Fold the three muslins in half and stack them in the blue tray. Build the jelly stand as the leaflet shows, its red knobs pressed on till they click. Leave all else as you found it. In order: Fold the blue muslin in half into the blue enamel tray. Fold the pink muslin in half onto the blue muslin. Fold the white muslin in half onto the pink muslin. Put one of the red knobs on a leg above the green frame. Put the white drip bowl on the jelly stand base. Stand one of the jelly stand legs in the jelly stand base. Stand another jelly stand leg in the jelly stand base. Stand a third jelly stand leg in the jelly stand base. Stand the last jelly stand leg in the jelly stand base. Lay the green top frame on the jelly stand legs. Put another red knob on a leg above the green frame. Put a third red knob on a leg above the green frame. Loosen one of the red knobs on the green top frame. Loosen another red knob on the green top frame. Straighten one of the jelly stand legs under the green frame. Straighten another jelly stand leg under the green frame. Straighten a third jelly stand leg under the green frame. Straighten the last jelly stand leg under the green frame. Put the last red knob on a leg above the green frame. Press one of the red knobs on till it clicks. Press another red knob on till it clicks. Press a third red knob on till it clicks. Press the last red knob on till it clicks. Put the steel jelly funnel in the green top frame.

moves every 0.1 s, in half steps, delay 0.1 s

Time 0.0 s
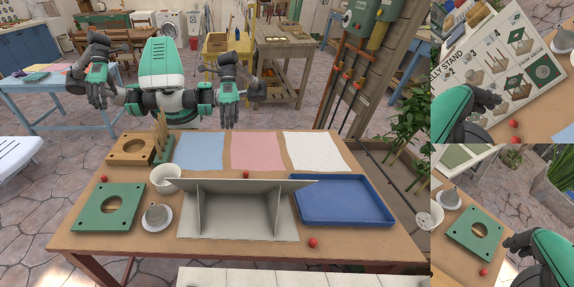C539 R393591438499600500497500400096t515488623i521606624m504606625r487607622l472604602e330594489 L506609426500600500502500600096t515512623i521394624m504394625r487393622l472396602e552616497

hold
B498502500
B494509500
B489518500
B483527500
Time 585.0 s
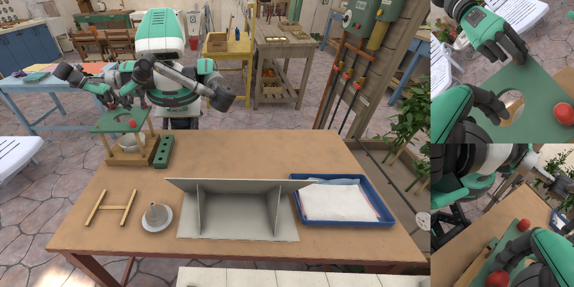C539 R373615471512599502598488516017t515529624i525559625m506563625r490540559l479540554e306605527 L410607450500600500600500496042t515482625i524425626m506424625r490460566l479461560e506602453

Ri497490496m500488495l500501498
hold
Rt502522493r499501499l500501499
Rt503523492i498489496
Rr500502499
hold
Rt503524491m499487494
R501496502
Rt503525491i497488495m499486494
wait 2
R502496499498500507500
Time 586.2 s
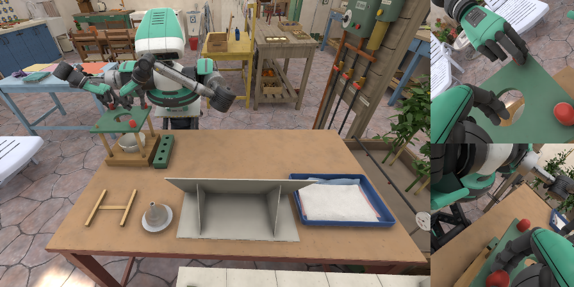C539 R373615471512599502598488516016t515530624i524559625m506563625r490543556l478542551e306605527 L410607450500600500600500496042t515482625i524425626m506424625r490460566l479461560e506602453

R504496499496500512500
R504496500498500516500
R504496500498500516500
R504494500498500516500
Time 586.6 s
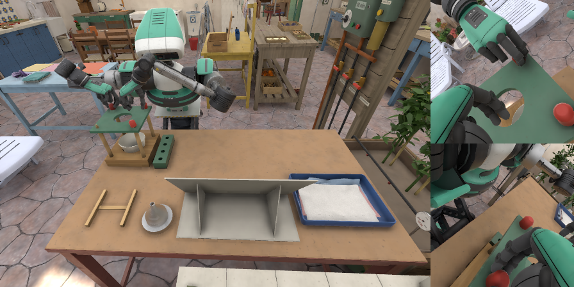C539 R373615471504600501599496516016t515529624i524558625m506562625r490543556l478542551e306604525 L410607450500600500600500496042t515482625i524425626m506424625r490460566l479461560e506602453

R504494500496500517500
R503494501496500517500
R503496501498500516500
R502496499500500511500
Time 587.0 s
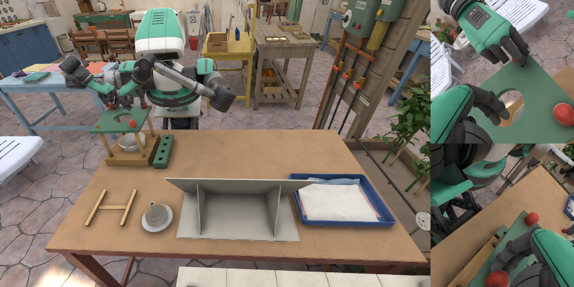C539 R373614471492600498598508516016t516529624i524558625m506562625r490543556l478542551e306602520 L410607450500600500600500496042t515482625i524425626m506424625r490460566l479461560e506602453

hold
R500496500
hold
hold
R500496500500502500500 L498498505499498503500t500494500i500505500m500505500
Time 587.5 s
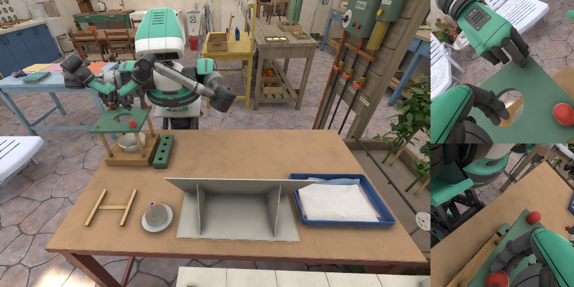C539 R373614470490600498598510516016t516529625i524558625m506562625r490543556l478542551e306602519 L410607450500600500600500496042t515482625i524425626m506424625r490460566l479461560e506602453

R498496501501500497500 L494496511500496504500
R498496501502500493500 L486494520499494509500t500494500i500506500m500505500
R498498501501500491500 L481492524500492511500t500495500i500506500m500505500
R498498501502500489500 L477494530501490513500t500495500i500506500m500505500
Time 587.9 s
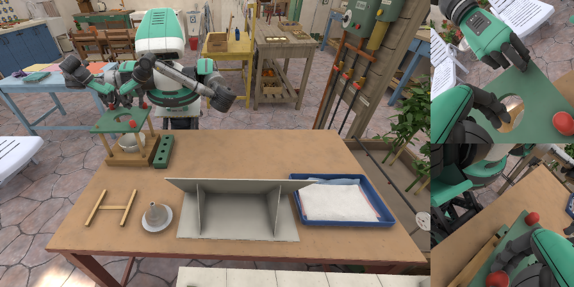C539 R373614470495600499599505516016t516529624i524558625m506562625r490543556l478542551e306602521 L407606454495600500600505500029t515475625i524432626m506431625r490460566l479461560e506603453

R498498501501500487500t501526490i498490496m500488494 L474494533501490513500t500495500i500506500m500505500
R498498501501500487500 L471498537499490513500t500495500i500506500m500505500
R498498501501500487500 L470500539499488513500t500495500i500506500m500505500
R498498501504500488500 L467504543500486511500t500495500i500506500m500505500
